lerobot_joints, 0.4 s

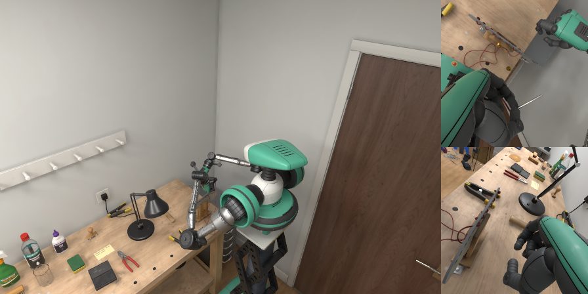R joints 57 19 -52 58 91 -78 -58, 519 -35 173, -17 10 -98, 8 99 9, 6, tips 18 32 106, 18 63 108, 6 43 74, -10 40 66, -21 39 59. L joints 28 35 -24 132 74 -95 133, 343 18 348, -12 -94 -31, -35 -25 90, 0, tips 18 -39 107, 19 -52 108, 7 -45 63, -10 -43 56, -22 -42 51. Torso joints 455. Base. Camera -566 968 1406, 58 -62 -52, -72 -70 3
{"right_j1.pos": 56.6, "right_j2.pos": 18.9, "right_j3.pos": -52.5, "right_j4.pos": 58.3, "right_j5.pos": 91.3, "right_j6.pos": -77.6, "right_j7.pos": -58.1, "right_grip.pos": 7, "right_thumb_x.pos": 17.6, "right_thumb_y.pos": 31.8, "right_thumb_z.pos": 106.3, "right_index_x.pos": 17.7, "right_index_y.pos": 63.0, "right_index_z.pos": 107.8, "right_middle_x.pos": 6.2, "right_middle_y.pos": 43.4, "right_middle_z.pos": 73.8, "right_ring_x.pos": -9.9, "right_ring_y.pos": 40.1, "right_ring_z.pos": 66.1, "right_little_x.pos": -21.3, "right_little_y.pos": 39.1, "right_little_z.pos": 59.4, "left_j1.pos": 28.2, "left_j2.pos": 35.1, "left_j3.pos": -23.9, "left_j4.pos": 131.9, "left_j5.pos": 73.7, "left_j6.pos": -95.0, "left_j7.pos": 133.4, "left_grip.pos": 0, "left_thumb_x.pos": 17.9, "left_thumb_y.pos": -39.0, "left_thumb_z.pos": 106.6, "left_index_x.pos": 19.2, "left_index_y.pos": -51.6, "left_index_z.pos": 108.4, "left_middle_x.pos": 6.7, "left_middle_y.pos": -45.0, "left_middle_z.pos": 63.1, "left_ring_x.pos": -10.4, "left_ring_y.pos": -42.9, "left_ring_z.pos": 55.7, "left_little_x.pos": -22.2, "left_little_y.pos": -41.5, "left_little_z.pos": 51.1, "t1.pos": 455.3, "forward.pos": 0.0, "left.pos": 0.0, "turn_left.pos": 0.0}

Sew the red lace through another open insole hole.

{"right_j1.pos": 52.6, "right_j2.pos": 22.0, "right_j3.pos": -54.6, "right_j4.pos": 68.5, "right_j5.pos": 91.2, "right_j6.pos": -75.9, "right_j7.pos": -55.1, "right_grip.pos": 7, "right_thumb_x.pos": 17.6, "right_thumb_y.pos": 31.8, "right_thumb_z.pos": 106.3, "right_index_x.pos": 17.6, "right_index_y.pos": 63.2, "right_index_z.pos": 107.7, "right_middle_x.pos": 6.0, "right_middle_y.pos": 43.7, "right_middle_z.pos": 73.8, "right_ring_x.pos": -9.9, "right_ring_y.pos": 40.2, "right_ring_z.pos": 66.3, "right_little_x.pos": -21.1, "right_little_y.pos": 38.9, "right_little_z.pos": 59.4, "left_j1.pos": 17.6, "left_j2.pos": 33.6, "left_j3.pos": -33.2, "left_j4.pos": 130.5, "left_j5.pos": 56.6, "left_j6.pos": -87.5, "left_j7.pos": 144.7, "left_grip.pos": 0, "left_thumb_x.pos": 17.9, "left_thumb_y.pos": -54.0, "left_thumb_z.pos": 97.5, "left_index_x.pos": 23.2, "left_index_y.pos": -34.6, "left_index_z.pos": 93.5, "left_middle_x.pos": 6.7, "left_middle_y.pos": -45.1, "left_middle_z.pos": 63.9, "left_ring_x.pos": -10.7, "left_ring_y.pos": -43.2, "left_ring_z.pos": 56.2, "left_little_x.pos": -21.4, "left_little_y.pos": -41.3, "left_little_z.pos": 51.7, "t1.pos": 455.4, "forward.pos": -0.1, "left.pos": 0.1, "turn_left.pos": 0.0}
